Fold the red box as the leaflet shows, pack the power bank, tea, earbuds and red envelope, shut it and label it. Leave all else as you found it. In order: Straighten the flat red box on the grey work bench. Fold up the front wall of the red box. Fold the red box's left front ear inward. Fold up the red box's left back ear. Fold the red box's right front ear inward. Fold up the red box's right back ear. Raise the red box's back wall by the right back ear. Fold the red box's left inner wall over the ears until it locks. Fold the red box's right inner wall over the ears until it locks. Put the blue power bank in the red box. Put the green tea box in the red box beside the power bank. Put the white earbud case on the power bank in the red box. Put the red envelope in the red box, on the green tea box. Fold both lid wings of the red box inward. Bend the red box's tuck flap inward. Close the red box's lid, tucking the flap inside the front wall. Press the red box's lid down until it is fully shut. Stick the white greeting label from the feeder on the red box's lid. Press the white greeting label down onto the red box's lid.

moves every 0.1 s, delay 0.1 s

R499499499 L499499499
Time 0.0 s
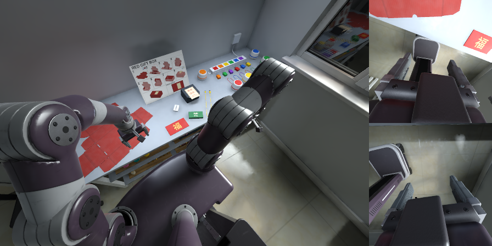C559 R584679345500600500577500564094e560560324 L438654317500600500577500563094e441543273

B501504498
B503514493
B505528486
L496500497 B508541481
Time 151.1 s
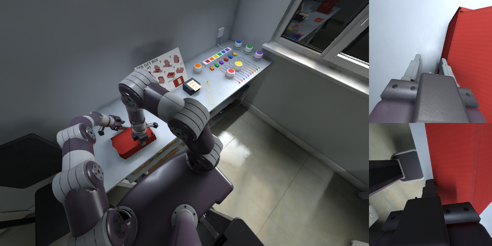C559 R436683320489597480437508577000e469564317 L394697362528590533564507424050e405602296

R497485503
R498491502 L500499499
hold
hold
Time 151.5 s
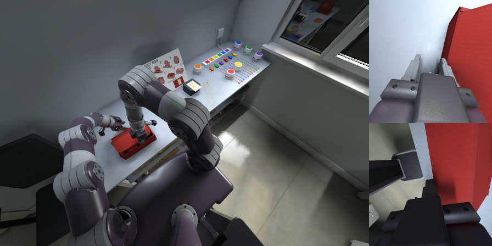C559 R435680322489597480437509577000e469561317 L394699362528590533564507424050e405604296

hold
R504492494
R507484490
R505472493
R498464500501500500540
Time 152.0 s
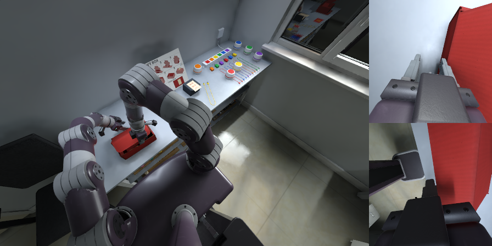C559 R437676320489597480437508577000e472558315 L394699362528590533564507424050e405604295

R482470511502501501540 L501499499
R467481521503501502540
R462493523504501503533
R466504520504501503500
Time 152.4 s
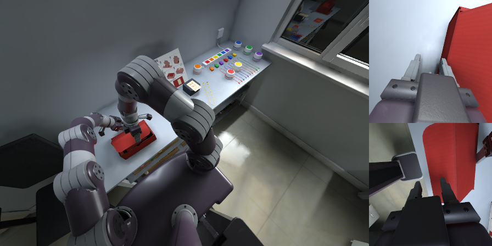C559 R429664324487598483438505578049e473553313 L394699362528590533564508424050e405604296

R479516511503501502500
R493524503
R500517500
R502506499
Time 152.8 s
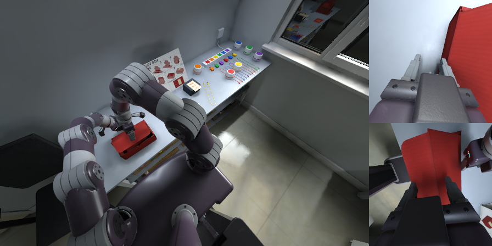C559 R419670330484598487439501579071e467560316 L394699362528590533564507424050e406604296

hold
hold
R498510503500500500511
R495521507500500500515
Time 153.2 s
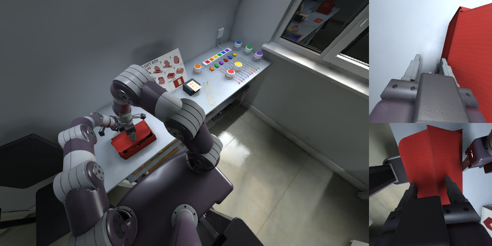C559 R419672330484598488439500579071e467561316 L394699362528590533564507424050e405604296

R493523509
R493520509
R495516508
R496514507501500501495
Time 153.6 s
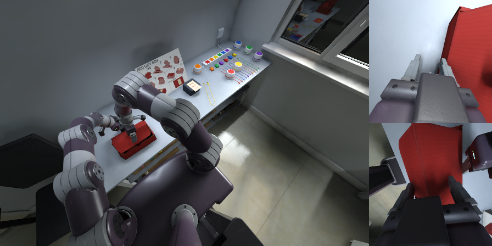C559 R417681333485598487439501579087e462569320 L394699362528590533564508424050e405604296

R497510505
R498508503
R499508502
R500508500500500501505
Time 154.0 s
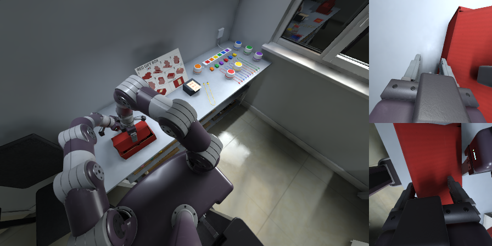C559 R415686335484598487439500579083e461574322 L394699362528590533564508424049e405604296

R501508499
R502509498
R502508498
R501509498
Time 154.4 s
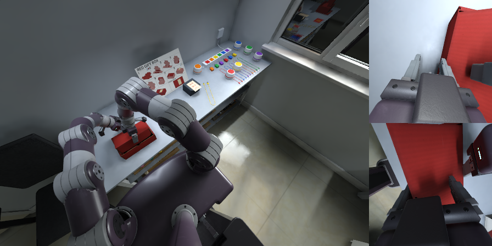C559 R415689335483598488439499579089e460576322 L394699362528590533564508424049e405604296

R501507498498499498500
R502505498496499497500
R502504498496499497500
hold
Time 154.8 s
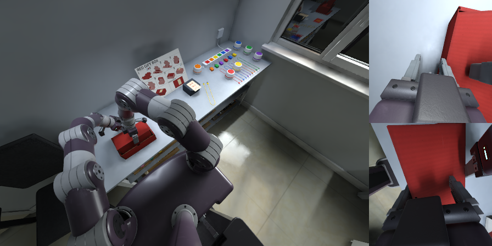C559 R415690335484598487438500579090e459577323 L393699362528590533564508424049e405604296

hold
L487486491
L474473481499500500460
L472466468497501500460
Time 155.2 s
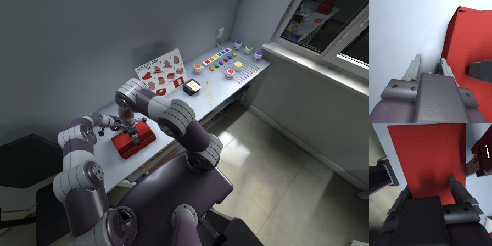C559 R415690335484598487438500578090e459577323 L391697361528590533564508424050e404603295

L478468457495502499460
L487469452494503499485
L497472452493503500500
L513476454495502500500
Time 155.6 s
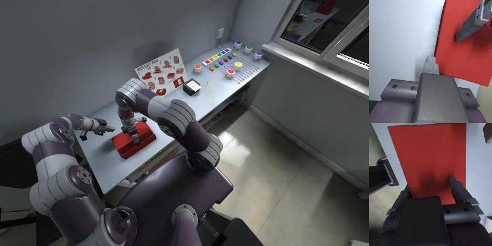C559 R415690336484598487438500578090e459577323 L382683344529592528563504422000e398586287

L529480457
L539486462
L541494469
L534508483
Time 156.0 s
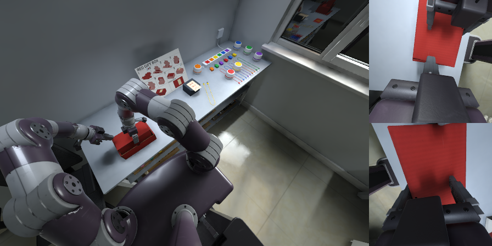C559 R415690336484598487438500578090e459577323 L392675326529593524562501421000e403568279

L525520495
L515521499
R502502498497500498504 L507515497
R503496496 L503510497
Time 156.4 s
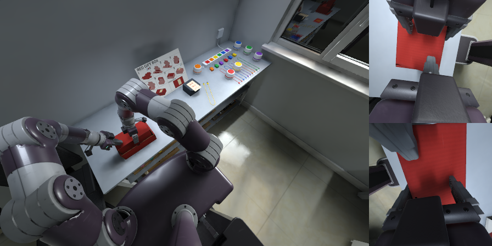C559 R415690336484598487438500578090e459577323 L403681322530593523561500421000e406568280

R504486496 L502508497
R508472497 L503509497
R515463497499502499500 L503510496
R525464498500510498500 L503513496
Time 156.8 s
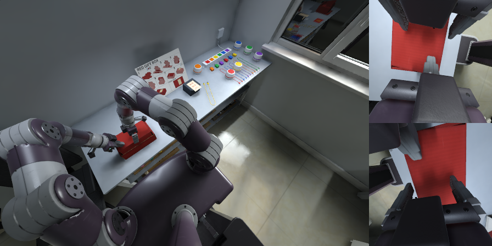C559 R417685334486598485438503578094e462572322 L404685321530593523561500421000e407571280

R535469499500519497500 L503515497
R543475499500527496500 L502516498
R549480498499533494500 L502515498
R554481498499536494500 L501512499
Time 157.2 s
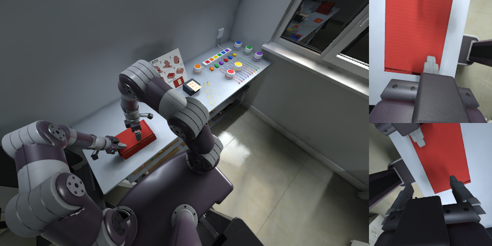C559 R430671334485598489460504592094e472557319 L405692320530592523561500421000e405576282

R554481498500537494500 L500507499
R553482498500536493500 L501503499
R553482498500536493500
R553482499500537493500 L501501499
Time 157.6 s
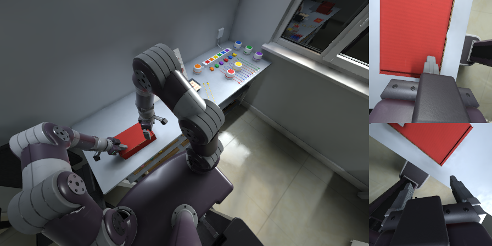C559 R453663334489599496514506599094e486545314 L404695320530593523561500421000e404579283

R553482499500536493500
R554482498500536493500
R550482498500534494500
R532489498500522496500
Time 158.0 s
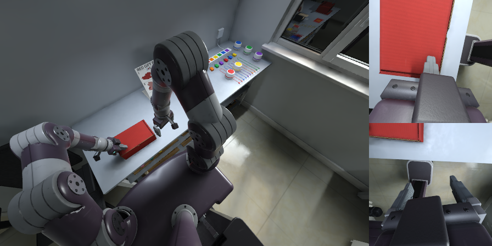C559 R475655334496600500564502577094e500537308 L404695320530593523561500421000e404579283

hold
R502499500
hold
L501500499
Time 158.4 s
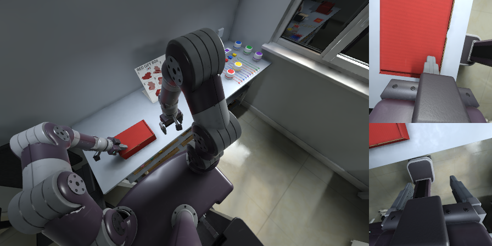C559 R483652334499600500577500563094e504535305 L404695320530593523561500421000e404579283

L501496499
L501491499
L500485499
L500483499
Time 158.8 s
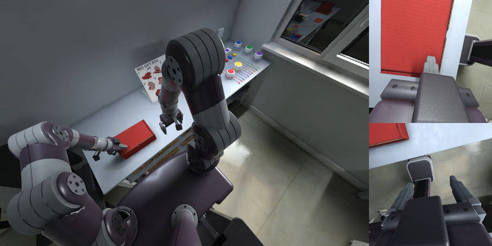C559 R483652334500600500577500564094e505535305 L405694320530593523561500421000e405578282

L501488499
hold
hold
L500500500
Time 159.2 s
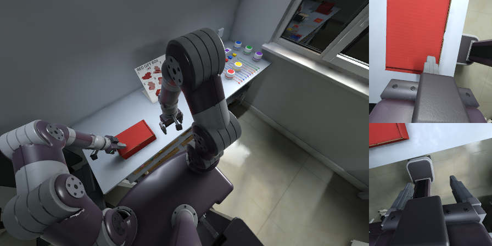C559 R483652334500600500577500564094e505535305 L405689320530593523561500421000e406574281

L500496499500499500540
L500476496498492501540
L500456491496483502540
L501451480494473503540
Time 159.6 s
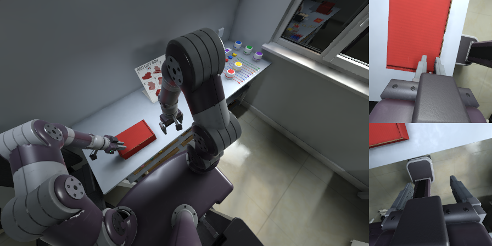C559 R484652334500600500577500564094e505535305 L405685319528593524565500424036e407570279

L501455469492465504540
L501458464491462503520
L501460462490462503500
L501466460490462503500
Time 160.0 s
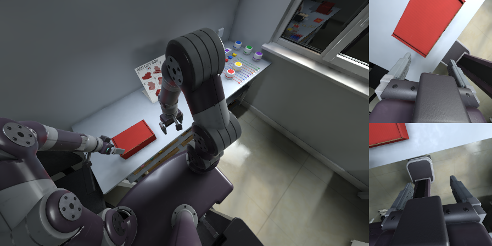C559 R483652334500600500577500564094e504535306 L404665308512596524593498463094e417549268

L502472458490462502500
L502480454490462500500
L501488449490462498500
Re500500501 L501494446490462496500e509494474
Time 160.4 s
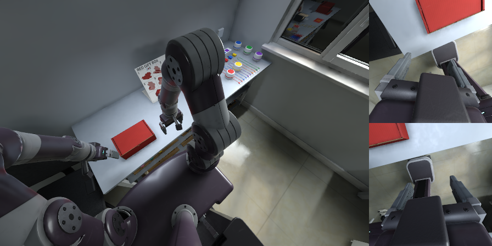C559 R483652334500600500577500564094e504535306 L405653290499599513598499520094e426535255

L501498448491464496500
L501500467493477498500
L501500488
hold
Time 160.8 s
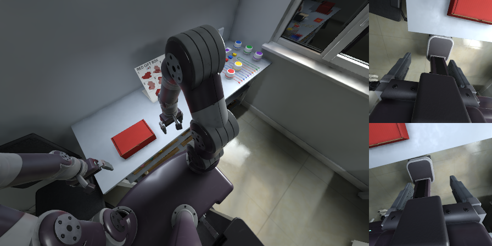C559 R483651334500600500577500563094e504534306 L406650271500600501578499563094e428532246

hold
hold
hold
B499498500
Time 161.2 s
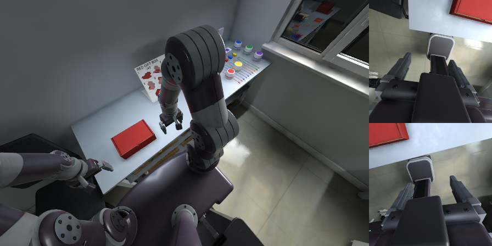C559 R483651334500600500577500564094e504534306 L406651271500600500577500563094e428532246

B496491500
B492481501
L504498500 B488471502
B484463502
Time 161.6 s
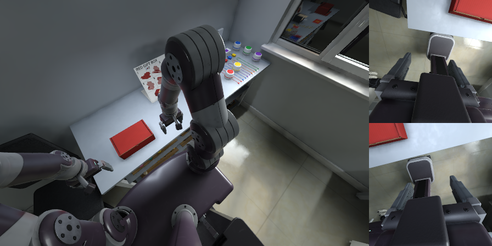C559 R484651334500600500577499564094e507534306 L407651271501600500577499563094e430532247

B481455503
B479448503
B477444503
B475441503
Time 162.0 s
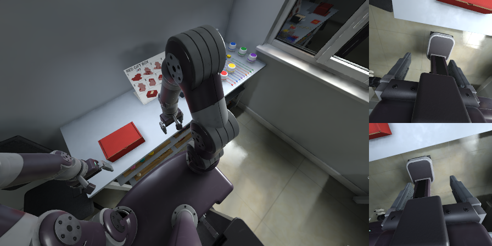C559 R484651334500600500577500563094e505534306 L406651271500600500577500563094e429532246

B474438504
B474438504
B475440504
B476444503
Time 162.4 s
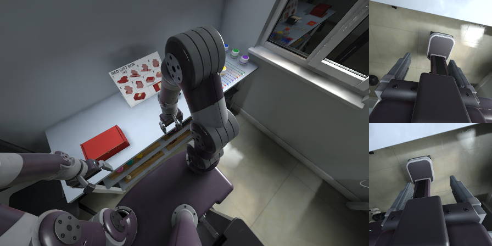C559 R483651334500600500577500564094e504534306 L406651271500600500577500563094e428532246

B478448503
B481454503
B484461502
B487470501
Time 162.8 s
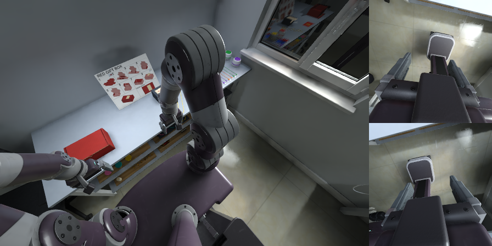C559 R483651334500600500577500564094e503534306 L405650271500600500577500563094e427532246

B491479501
B495489501
hold
hold
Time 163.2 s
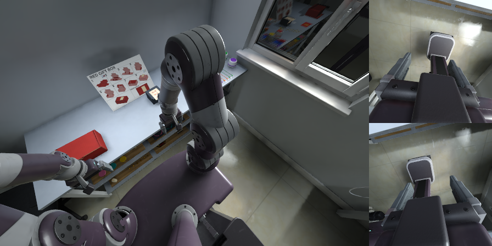C559 R482651334499600500577500564094e503534305 L405650270500600500577500563094e426532246

hold
hold
hold
R495508523506490504460
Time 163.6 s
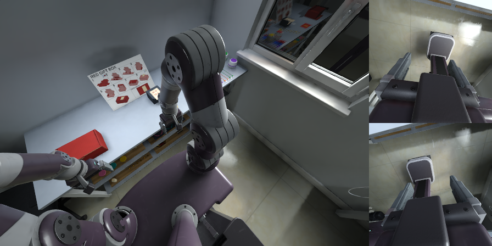C559 R484651334500600500577500563094e505534306 L406651271500600500577500563094e429532246

R487516547513480506460
R483519556516477506466
R483518556518477505500
R484519556520478503500e486521534
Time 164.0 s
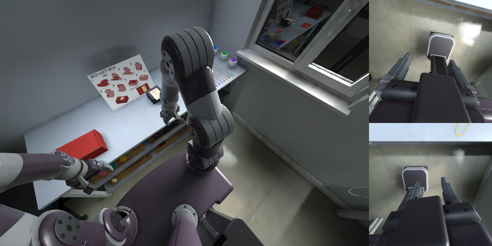C559 R478657350491599513561495579040e500538315 L406651271500600500577500563094e428532246

R485519554520479502500e487523536
R486520553521480500500
R487521551522481499500
R487521548523481498500
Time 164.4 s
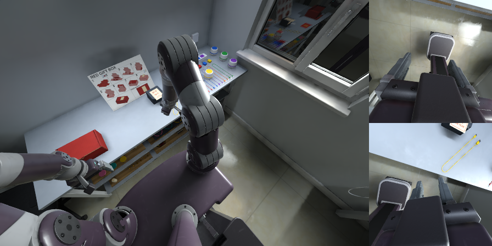C559 R471667373480591536534472590040e495549330 L406651271500600500577500563094e428533246

R487521546523480497500
R487522544523478496500
R487523543523476496500
R488524543524475496500
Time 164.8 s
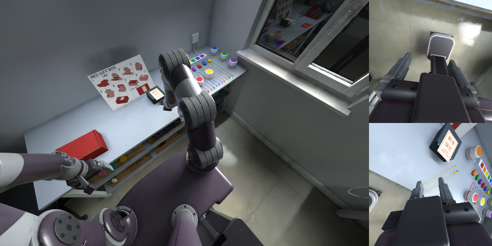C559 R465677394470577556505443582040e492566343 L406651270500600500577500563094e428533246

R488524543525475496500
R488524543526476496500
R488522540524478496500
R493513523515486498500
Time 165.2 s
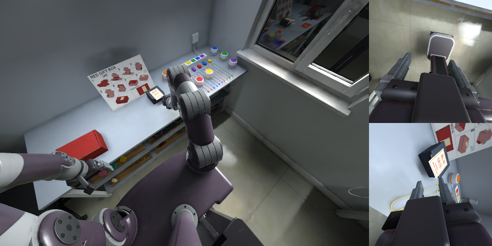C559 R459688413451558565475419553040e495588355 L406651270500600500577500563094e428532246

R498503506506495500500
hold
hold
hold
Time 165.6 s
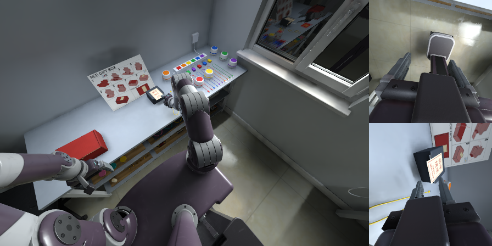C559 R457692419444550566468413538040e497597358 L406651270500600500577500563094e428532246

hold
R500500500
hold
hold
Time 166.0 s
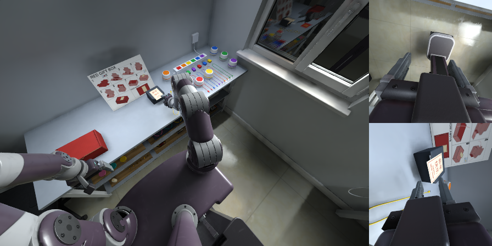C559 R457692419444550566468413538040e497598358 L406651270500600500577500563094e428533246

hold
R489507509
R479515520501499499500
R477513524
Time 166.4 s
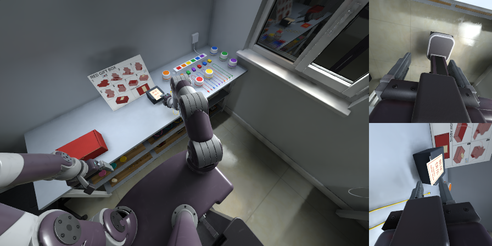C559 R453694422444550566468413538040e496600359 L406651270500600500577500563094e428532246

R481506522500500500484
R489501513
R496498504501501500474
R500496499
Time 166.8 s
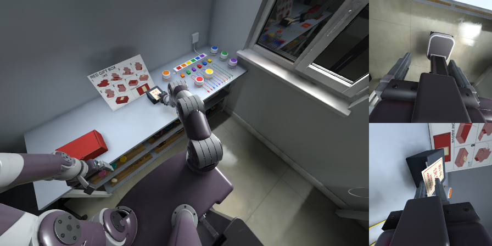C559 R447698429444551565467414539011e492608359 L406651270500600500577500563094e428532246

R498495501
R500502498499499499500
hold
hold
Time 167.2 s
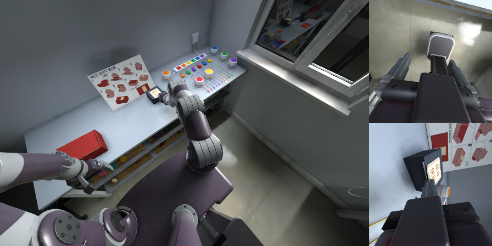C559 R447696430444549567468413537000e492607359 L406651270500600500577500563094e428533246

hold
R498494501
R496484503
R493472506
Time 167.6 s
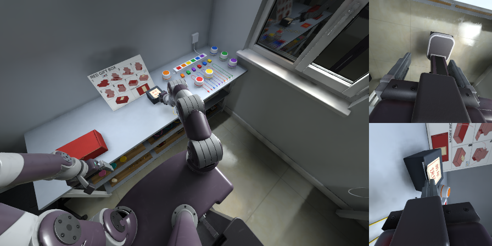C559 R447695430444550566467413538000e492606359 L406651270500600500577500563094e428533246

R491466508
R495456505
R498450498
R497462475500500500500
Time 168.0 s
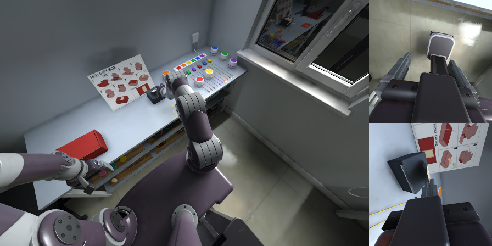C559 R444678433444550566467413537000e492595358 L406651270500600500577500563094e428532246

R496477453
R495485442500501500500
R494487440
R495488441
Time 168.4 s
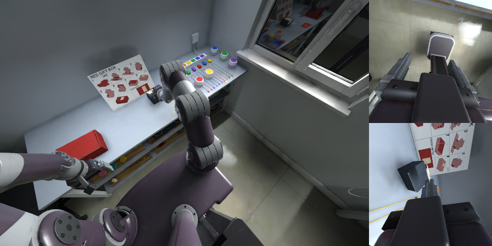C559 R443668413445550567468413538000e489578349 L406651270500600499577500563094e428533246

R495489441
R495489441500500501500
R496490445500501501500e484483475 Le500500499
R498494465
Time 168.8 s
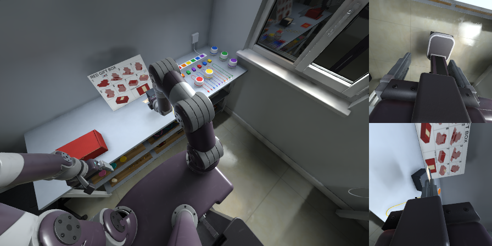C559 R441663388445550567468413538000e484568337 L406651270500600499577500563094e428533246

hold
hold
R501500500
hold
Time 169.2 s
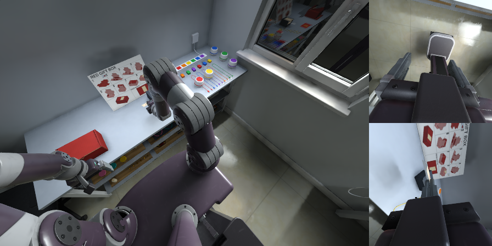C559 R441662383445549568469413538000e481566333 L406651270500600500577500563094e428533246

hold
R501498497
hold
hold
